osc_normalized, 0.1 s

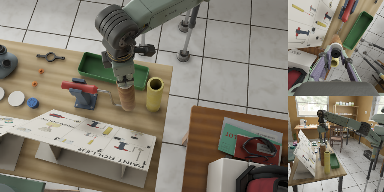R 796 -97 1070, 0 0 -100, -94 -35 0, 26. Base. Camera 1103 5 1790, -33 -5 -94, -16 99 1

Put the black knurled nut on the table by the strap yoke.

[0.002, 0.003, -0.002, 0.001, 0.002, 0.047, 0.77, 0.000, 0.000, 0.000]
